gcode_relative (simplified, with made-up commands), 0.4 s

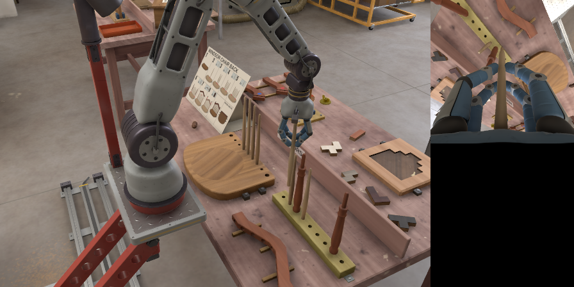R 618 -22 335, 2 2 -100, -78 62 0, 7, tips 18 -12 146, 18 11 147, -18 5 145, -18 -5 145. Base. Camera -4 -823 1012, 34 75 -57, 91 -42 -2

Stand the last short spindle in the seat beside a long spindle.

G91 G1 X1.0 Y95.4 Z-1.9 A0.1 B0.1 C-0.5 S0.0
